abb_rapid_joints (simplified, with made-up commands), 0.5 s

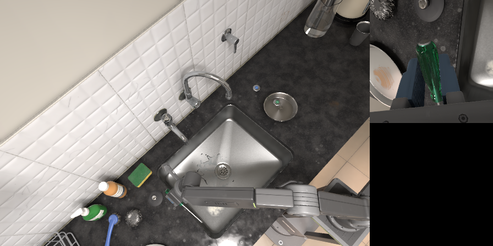R joints -43 46 67 19 39 23, 475 423 980, 21 47 -86, 18 -88 -44, 21. Camera 290 356 1914, 37 -17 -91, -67 -73 -14
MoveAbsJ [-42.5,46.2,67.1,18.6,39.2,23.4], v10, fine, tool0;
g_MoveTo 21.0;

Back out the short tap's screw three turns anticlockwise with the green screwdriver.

MoveAbsJ [-35.1,38.4,74.9,34.8,13.2,-7.5], v300, fine, tool0;
g_MoveTo 0.1;
